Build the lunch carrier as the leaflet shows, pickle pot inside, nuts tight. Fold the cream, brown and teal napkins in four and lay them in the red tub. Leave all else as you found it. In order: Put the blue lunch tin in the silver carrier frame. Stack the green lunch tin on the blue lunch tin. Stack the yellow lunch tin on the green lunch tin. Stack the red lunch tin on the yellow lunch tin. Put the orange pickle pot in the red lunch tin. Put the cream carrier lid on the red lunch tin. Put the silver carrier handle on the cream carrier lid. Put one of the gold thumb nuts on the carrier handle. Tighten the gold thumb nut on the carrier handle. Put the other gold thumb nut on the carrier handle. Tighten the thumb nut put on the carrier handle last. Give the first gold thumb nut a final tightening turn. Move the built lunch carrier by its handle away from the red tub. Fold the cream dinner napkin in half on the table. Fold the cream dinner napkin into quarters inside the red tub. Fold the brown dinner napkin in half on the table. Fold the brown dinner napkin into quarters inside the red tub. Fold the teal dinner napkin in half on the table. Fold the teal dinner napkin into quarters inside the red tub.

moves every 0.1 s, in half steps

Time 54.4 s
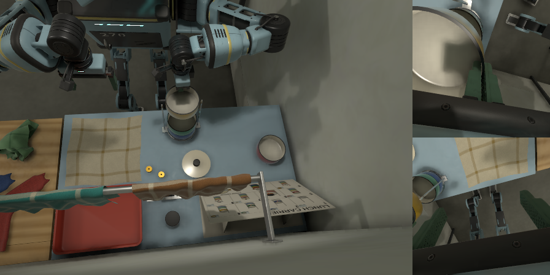C568 R435680359499600500400499494110e367658369 L499718385499600500482499598003e573661408

L500584500
L498578501
L498570501
L500558500
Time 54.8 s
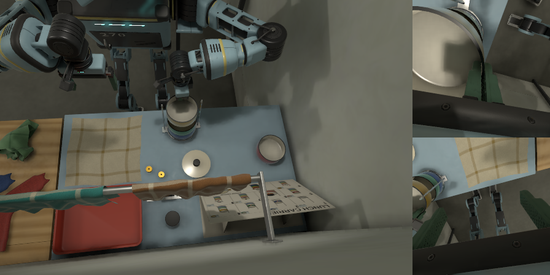C568 R435680359499600500400499495110e367658369 L499735385499600501482499598003e573668406

L500546500
L500532500
L500522500
L500510500
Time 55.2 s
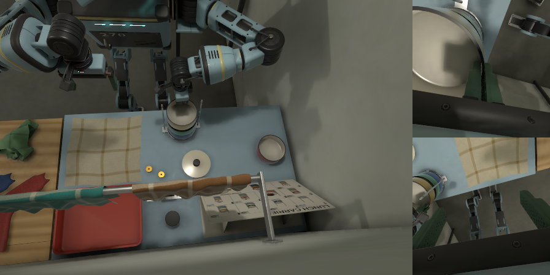C568 R435680359499600500400499495110e367658369 L499741385499600500482500598003e573673404

hold
hold
L500502500
L502506499499500498500
L502508499
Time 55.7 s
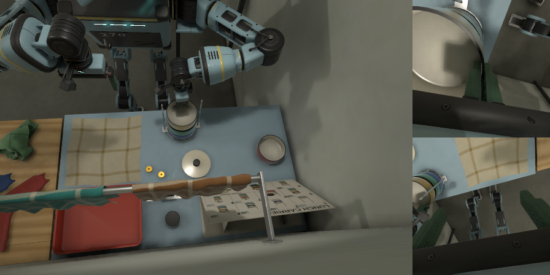C568 R435680359499600500400499495110e367658369 L499742385500600500482500598003e573673404

L502508499
L502510499
L500510500
L500510500
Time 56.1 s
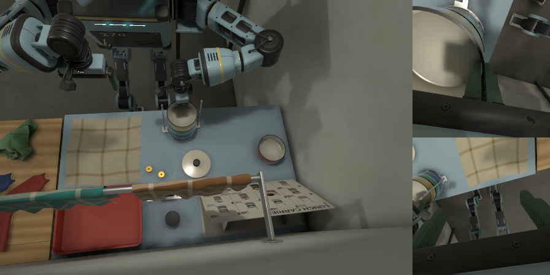C568 R435680359499600500400499495110e367658369 L499744385500600500482500598003e573674404

L500508500
hold
hold
L500502500500500500531
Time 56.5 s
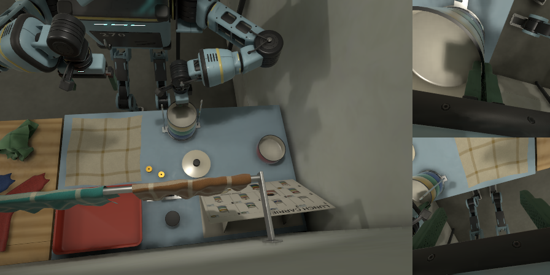C568 R435680359499600500400499494110e367658369 L499745385500600500482500598003e573675404

hold
hold
hold
hold
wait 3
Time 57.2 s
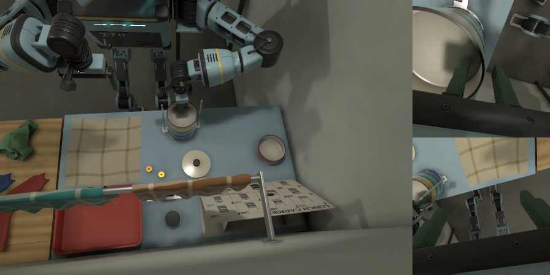C568 R435680359499600500400499495110e367658369 L499745385500600500482500598034e573675404

L501488502e502488503
L501476502e501480504
L500460500
L500444500
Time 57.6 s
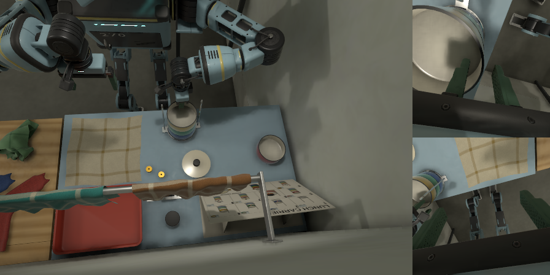C568 R435679359499600500400499494110e367658369 L499740385500600499482501598034e573671405

L505438503
L514434504
L531442503500498500500
L549456504500496500500
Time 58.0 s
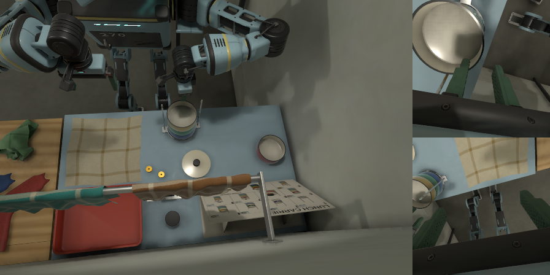C568 R435680359499600500400499495110e367659369 L502727385500600499482501598034e576666410

L568474505501494502500
L581486505501494502500e545516585
L588492504502492499500
L590496500500492497500
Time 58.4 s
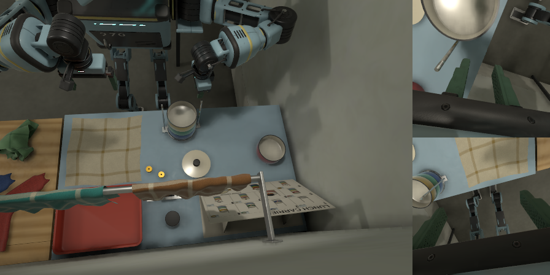C568 R435679359499600500400499494110e367658369 L519722386499600500477500597034e585670428

L586504493500490500500
L583510485500486500500
L581520476500484497500
L577528469502482499500
